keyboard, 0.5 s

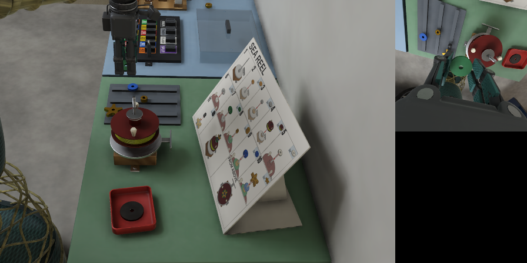R -143 652 979, -1 100 0, 4 0 -100, 44. Camera 881, 4 67 74, 100 -6 0

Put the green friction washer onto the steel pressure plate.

> d25 f15 s76 x8
